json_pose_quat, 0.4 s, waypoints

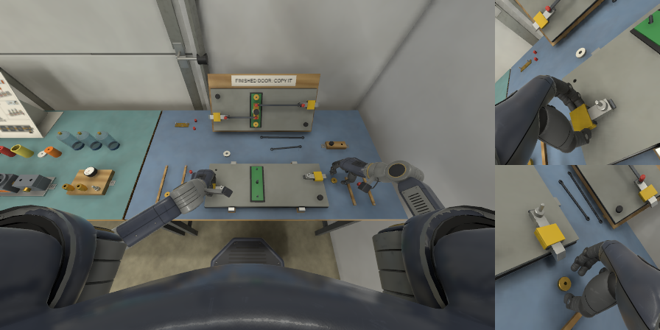R 411 -390 44, 0 0 -100, 87 50 0, 37, tips 15 21 124, 24 73 126, 7 73 125, -10 40 66, -22 39 59. L 358 146 57, -1 0 -100, -100 -2 1, 35, tips 15 -21 124, 24 -70 125, 6 -71 125, -11 -42 56, -22 -42 51. Base. Head 0 60. Camera 99 -1 692, 50 0 -87, 0 -100 0
{"right": {"position": [0.411, -0.390, 0.044], "rotation": [0.001, -0.500, -0.866, 0.002], "gripper": 0.037, "thumb": [0.015, 0.021, 0.124], "index": [0.024, 0.073, 0.126], "middle": [0.007, 0.073, 0.125], "ring": [-0.010, 0.040, 0.066], "little": [-0.022, 0.039, 0.059]}, "left": {"position": [0.358, 0.146, 0.057], "rotation": [0.002, 0.713, -0.702, -0.004], "gripper": 0.035, "thumb": [0.015, -0.021, 0.124], "index": [0.024, -0.070, 0.125], "middle": [0.006, -0.071, 0.125], "ring": [-0.011, -0.042, 0.056], "little": [-0.022, -0.042, 0.051]}, "base": [0.000, 0.000, 0.000], "head": [0.001, 1.049]}

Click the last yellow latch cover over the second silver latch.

{"right": {"little": [-0.021, 0.039, 0.059]}, "left": {"position": [0.358, 0.147, 0.052], "gripper": 0.019, "thumb": [0.018, -0.054, 0.113], "index": [0.022, -0.053, 0.120], "middle": [0.005, -0.054, 0.119], "ring": [-0.010, -0.043, 0.056], "little": [-0.021, -0.041, 0.051]}, "head": [0.002, 1.047]}
